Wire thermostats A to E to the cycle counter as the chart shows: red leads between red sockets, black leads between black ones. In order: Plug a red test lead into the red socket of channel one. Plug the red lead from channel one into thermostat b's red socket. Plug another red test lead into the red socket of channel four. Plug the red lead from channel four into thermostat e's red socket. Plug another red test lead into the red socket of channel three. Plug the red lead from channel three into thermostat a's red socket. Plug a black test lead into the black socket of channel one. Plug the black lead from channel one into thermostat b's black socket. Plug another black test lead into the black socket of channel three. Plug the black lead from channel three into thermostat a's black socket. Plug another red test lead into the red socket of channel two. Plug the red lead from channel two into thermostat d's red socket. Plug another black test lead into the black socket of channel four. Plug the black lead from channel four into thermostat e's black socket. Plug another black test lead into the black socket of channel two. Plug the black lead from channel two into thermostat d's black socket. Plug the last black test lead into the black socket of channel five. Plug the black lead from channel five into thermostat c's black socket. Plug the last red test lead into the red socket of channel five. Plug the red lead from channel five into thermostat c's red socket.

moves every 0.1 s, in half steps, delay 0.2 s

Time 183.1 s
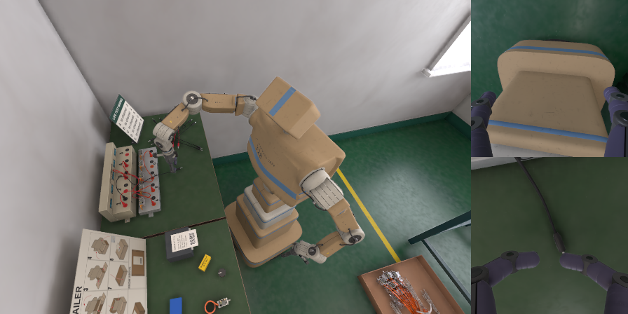C552 R421759430505600500491500600022t500481630i500519631e452671466 L597846345500596527417515446126t500575646i500426647e636738337

B467447559
B467447559
B468450555
B470453552
B474458547
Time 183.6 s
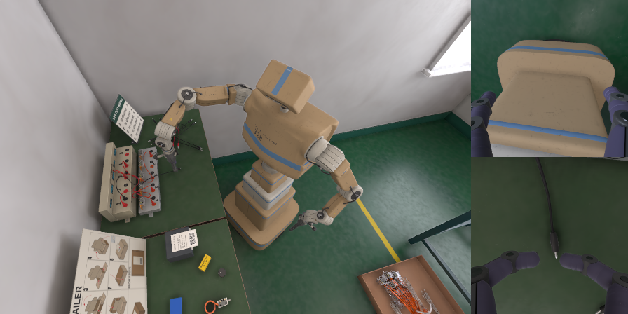C552 R421759432505600502469500595022t500481630i500519631e444671474 L612846388494596526431515429126t500575646i500426647e651738389

R501498498 B477463541
B479468535
B482474530
B487480523
B492487514
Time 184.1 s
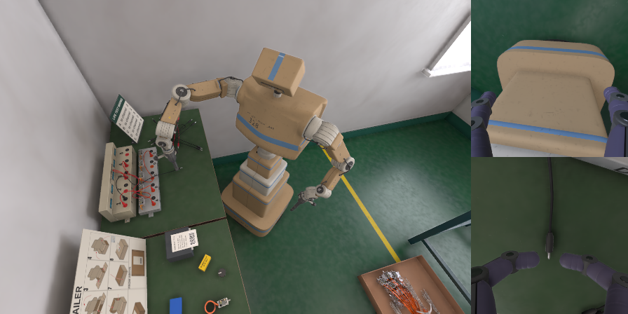C552 R420759433505600502453500588022t500481630i500519631e436671478 L616846422490596525444515418126t500575646i500426647e655738430

B496494506
hold
hold
hold
hold
